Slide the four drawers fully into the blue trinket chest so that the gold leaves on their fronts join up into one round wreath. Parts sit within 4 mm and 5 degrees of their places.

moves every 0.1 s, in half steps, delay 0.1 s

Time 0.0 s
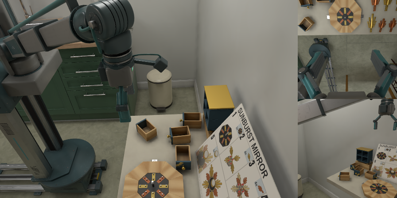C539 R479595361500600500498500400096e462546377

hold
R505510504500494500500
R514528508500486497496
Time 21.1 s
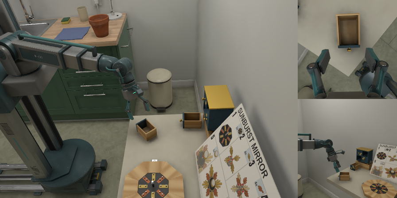C539 R473679446522593469419500442076e437624472

R506554479
R508562481
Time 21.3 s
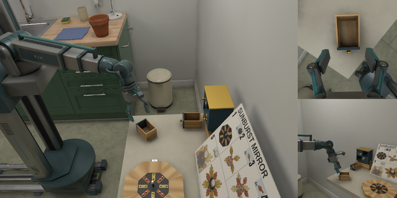C539 R473682445522593469419500442076e437626471

R507560485
R506554489
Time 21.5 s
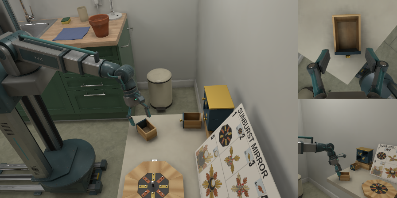C539 R474687443522593469419500442076e438630470

R505536494
hold
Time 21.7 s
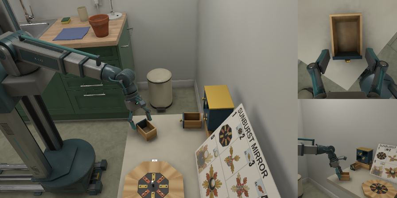C539 R474692442522593469419500442076e439634469

hold
R500502500500502500470
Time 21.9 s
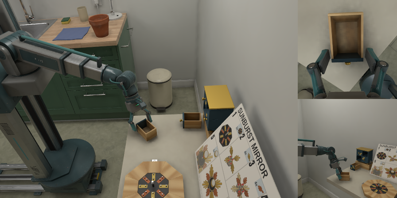C539 R475693442522593469419500442076e439636468

R500500500
hold
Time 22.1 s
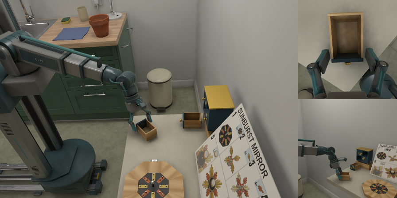C539 R475693442522593469418500442076e439636468

hold
hold
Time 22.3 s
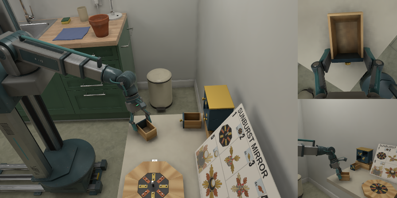C539 R475693442521593469418500442060e440636468

hold
hold
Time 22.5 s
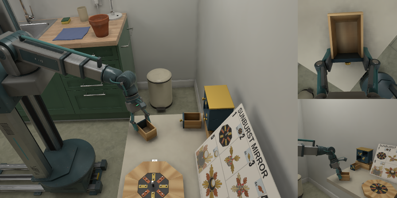C539 R475693442521593469418500442057e440636468

hold
R500478500
R500452500
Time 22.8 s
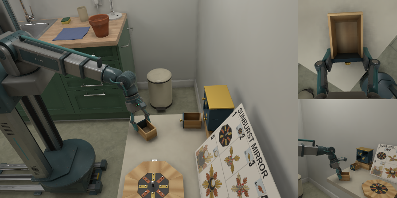C539 R475693442521593469418500442057e440636468

R506416499500496500500
R515394494500490500500
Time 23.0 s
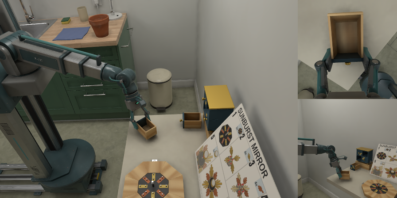C539 R475689442521593469418500442057e440633468

R545394485500476500500
R578408475500460500500
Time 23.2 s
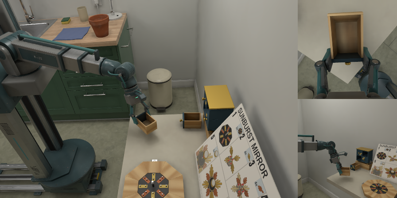C539 R476680441522593470420500440057e440627468

R609428466500444500500
R626444460500434500500
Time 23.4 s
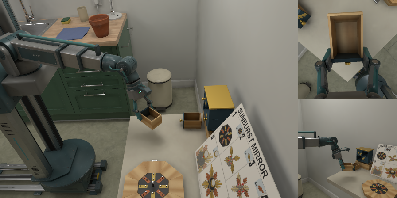C539 R483672439525593473428500431057e443620465

R633454458501430498500
R636458458500428497500
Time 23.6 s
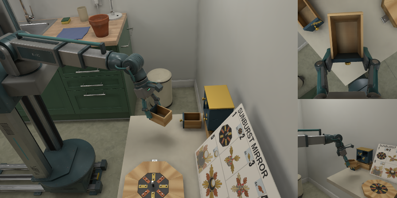C539 R493668436530593478443499418057e451615460

R635460459500428497500
R629462460500430497500
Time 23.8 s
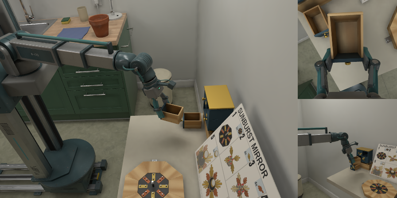C539 R504664433534593485460500408057e460612453

R607466465500442500500
R582474474500456500500
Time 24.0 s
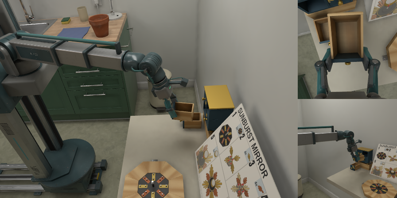C539 R515661429536593492479500402057e469610446

R548484485500472500500
R523492493
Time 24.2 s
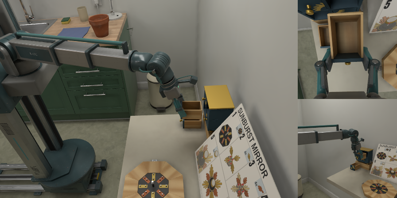C539 R522659427537593497491500400057e477607441

hold
hold
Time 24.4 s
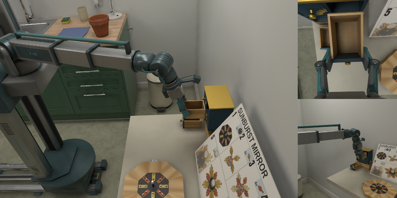C539 R523659427537593498495500400057e480607439

hold
R508500499
R518500499500502500500
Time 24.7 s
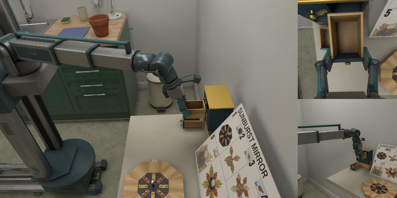C539 R523659427537593498495500400057e480607438

R527500498
R532500498
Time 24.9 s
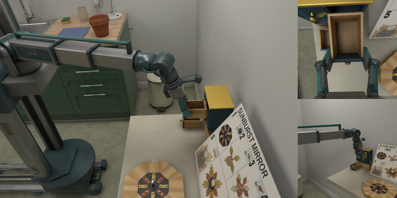C539 R525658426537593498495500400057e481607438

R542500498
R552500498
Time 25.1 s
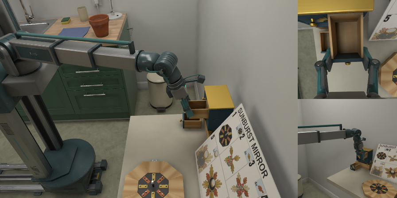C539 R528659426537593498495500400057e483607438

R561500497
R564500497
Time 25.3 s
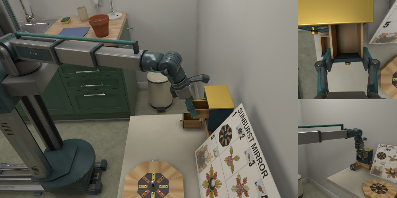C539 R532659426537593498495500400057e487607438

R554500497
R540500498500500500511
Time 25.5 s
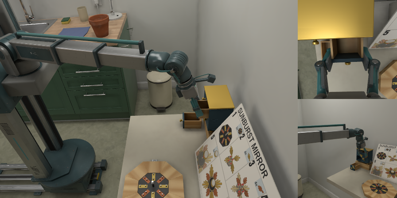C539 R538659426537593498495500400057e493606437

hold
hold
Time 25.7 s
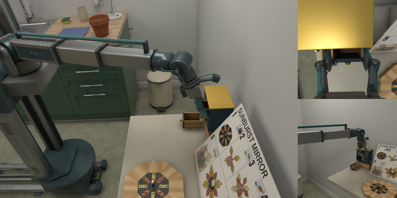C539 R541659426537593498495500400057e496606437

hold
hold
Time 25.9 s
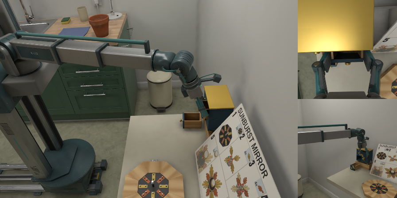C539 R541659426537593498495500400068e498606437

hold
R497500500
R484500500
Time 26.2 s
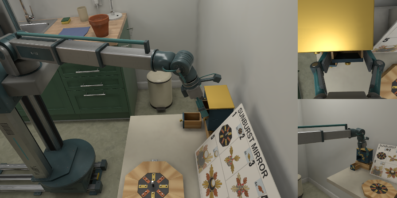C539 R541659426537593498495500400068e497606437

R469498501
R460498502
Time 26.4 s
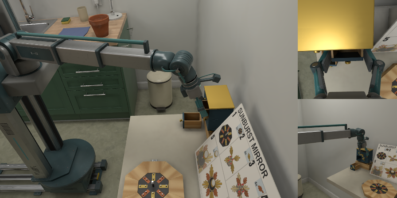C539 R540659426537593498495500400068e497606437

R459498503
R468498502
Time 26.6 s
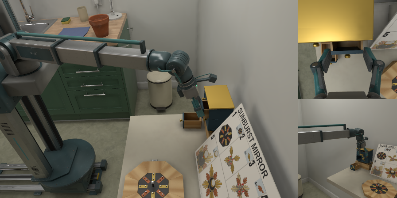C539 R537658426537593498495500400068e494606437

R479498501
hold
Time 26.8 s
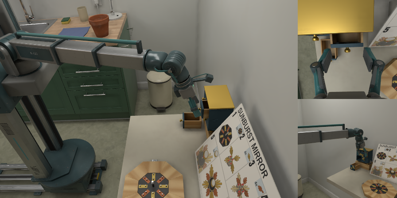C539 R534658426537593498495500400068e491606438

hold
R500500500500500500466
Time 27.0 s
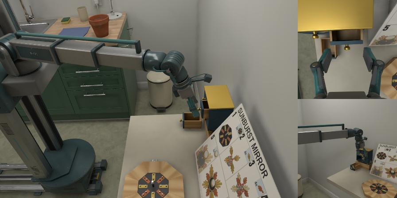C539 R533658426537593498495500400068e489606438

hold
hold
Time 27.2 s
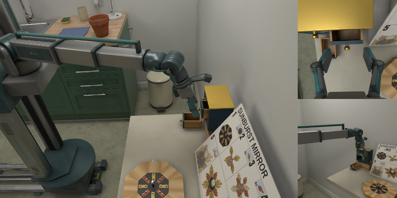C539 R533658426537593498495500400066e489606438

hold
hold
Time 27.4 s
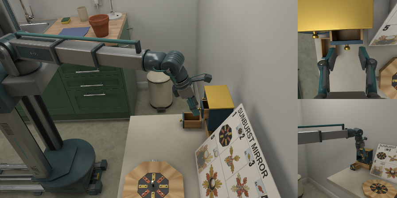C539 R533658426537593498495500400043e489606438

hold
R502500501
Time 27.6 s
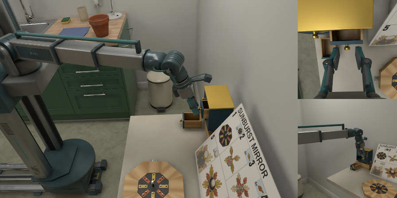C539 R533658426537593498495500400034e489606438

R513500500
R528500500
R540500498
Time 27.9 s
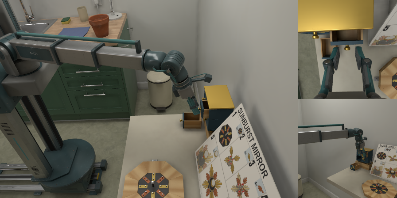C539 R533658426537593498495500400034e490606438

R545502498
R538500497
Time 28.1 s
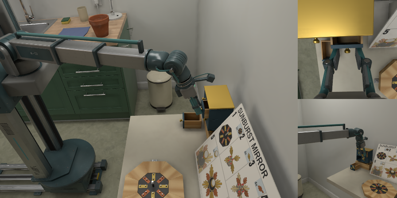C539 R537658426537593498495500400034e493606437

R527500498
R514500498
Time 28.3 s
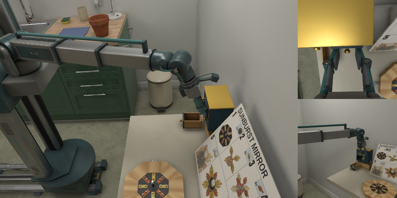C539 R540658426537593498495500400034e496606437

hold
hold
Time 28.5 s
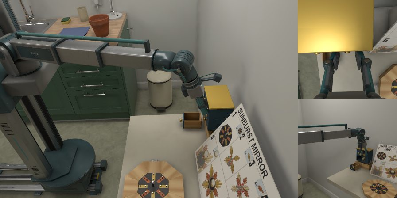C539 R542658426537593498495500400034e498606437

R486498502
R466498504500500500510
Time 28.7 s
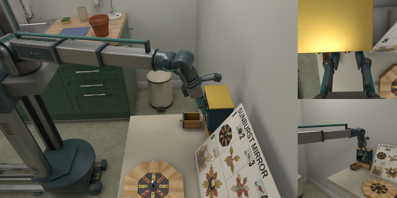C539 R542658426537593498495500400034e498606437

R444514522
R432534540500502500523
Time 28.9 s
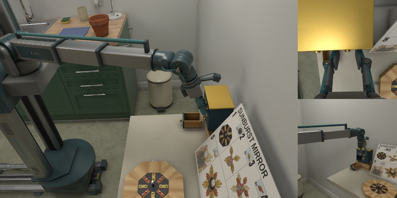C539 R540658426537593498495500400035e496606437

R431558560500504500500
R435572571500504500517
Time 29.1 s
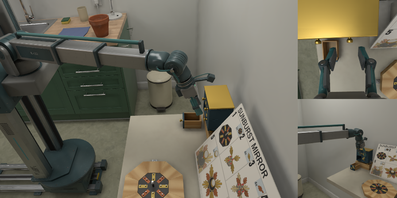C539 R535660428537593498495500400053e491608440

R442578576500504500500
R447578576500504500513
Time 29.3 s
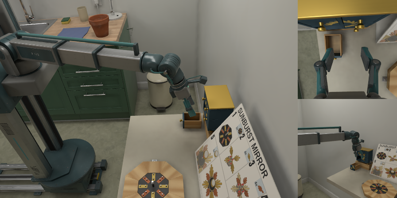C539 R529666434537593497493500400063e485613445

R457566563500504500500
R465550547500504500500
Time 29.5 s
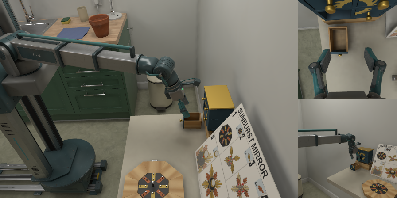C539 R525672440537593497492500400075e480618451

R479528529
R489514514
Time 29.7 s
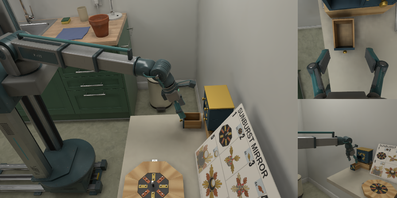C539 R521677445537593497491500400076e477623456

hold
hold
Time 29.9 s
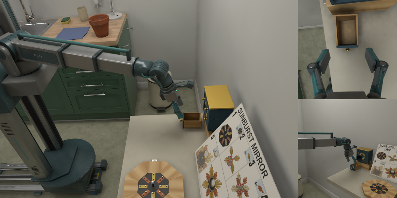C539 R520678447537593496490500400076e476624457

hold
R508518499
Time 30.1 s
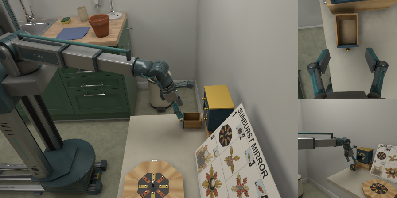C539 R520679447537593496490500400076e476624458

R517536498
R522554497
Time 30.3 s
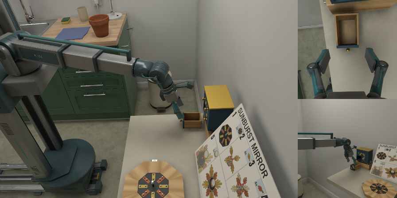C539 R521680447537593496490500400076e476625457

R521562496
R517562498
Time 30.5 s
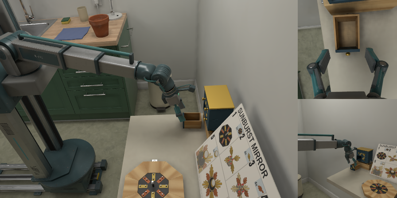C539 R523685446537593496490500400076e478628457

R513554500
R508536499
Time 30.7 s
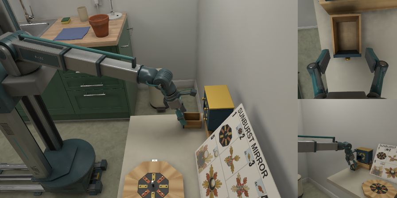C539 R524690446537593496490500400076e479633457

hold
hold
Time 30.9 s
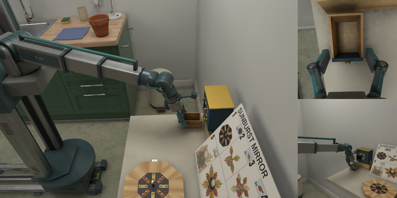C539 R525693446537593496490500400076e480636457

R500500500500500500470
hold
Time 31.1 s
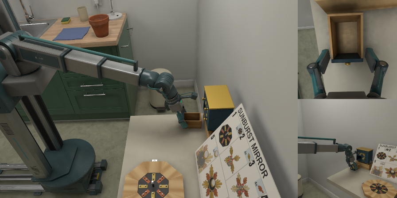C539 R525693446537593496490500400076e481637457

hold
hold
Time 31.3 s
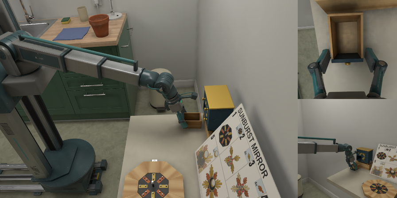C539 R525693446537593496490500400070e481637457

hold
hold
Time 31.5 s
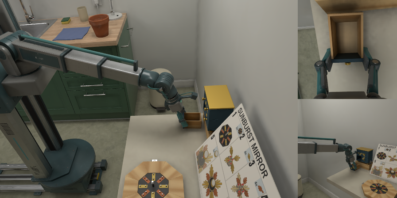C539 R525693446537593496490500400057e481637457

hold
hold
R496478502
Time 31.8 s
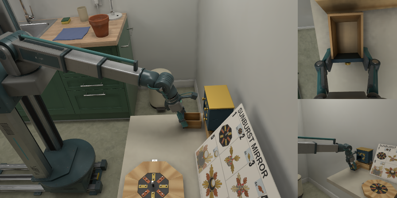C539 R525693446537593496490500400057e481637457

R492454501
R486418499
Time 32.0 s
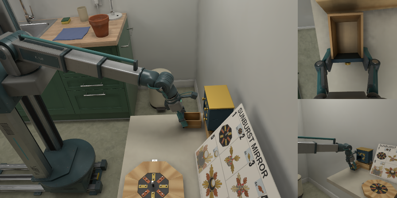C539 R525692446537593496490500400057e480636457

R485400496500498500500
R496406486500494500500
